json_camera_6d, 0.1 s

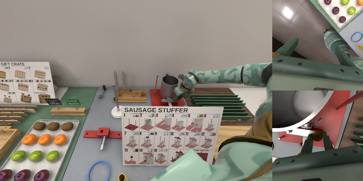R 275 56 738, -9 58 81, 93 -23 27, 28. L -511 258 137, 0 72 70, 87 -34 35, 110. Base. Camera 624, 0 -72 -69
{"right": {"position": [0.275, 0.056, 0.738], "rotation": [-0.347, -0.783, 0.516, 0.933, -0.233, 0.273], "gripper": 0.028}, "left": {"position": [-0.511, 0.258, 0.137], "rotation": [-0.494, -0.604, 0.625, 0.869, -0.344, 0.355], "gripper": 0.110}, "base": [0.000, 0.000, 0.000]}

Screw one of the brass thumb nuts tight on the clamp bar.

{"right": {"position": [0.274, 0.059, 0.738], "rotation": [0.179, -0.786, 0.592, 0.979, 0.203, -0.026], "gripper": 0.018}, "left": {"position": [-0.511, 0.259, 0.137], "rotation": [-0.494, -0.604, 0.625, 0.869, -0.344, 0.355], "gripper": 0.110}, "base": [0.000, 0.000, 0.000]}
